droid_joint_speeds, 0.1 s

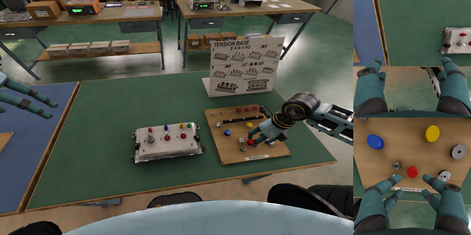R joints 99 103 -115 129 -101 79 -68, 315 -393 68, 0 2 -100, 9 -100 -2, 40, tips 19 -29 131, 19 28 131, -19 28 131, -19 -28 131. L joints 109 80 -80 112 -75 115 -54, 378 361 311, 0 0 -100, 0 -100 0, 112, tips 19 66 131, 19 -66 131, -19 -66 131, -19 66 131. Torso joints 688. Base. Camera 124 -10 570, 58 -8 -81, -13 -99 0

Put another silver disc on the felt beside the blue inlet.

[-0.01, 0.19, -0.14, -0.55, -0.01, -0.21, -0.51, 0.64, 0.000, 0.000, 0.000, 0.000, 0.000, 0.000, 0.000, 0.000, 0.000, 0.000, 0.000, 0.000, -0.01, 0.01, -0.01, 0.01, -0.01, -0.02, 0.00, 0.00, 0.000, 0.000, 0.000, 0.000, 0.000, 0.000, 0.000, 0.000, 0.000, 0.000, 0.000, 0.000, 0.008, 0.000, 0.000, 0.00]
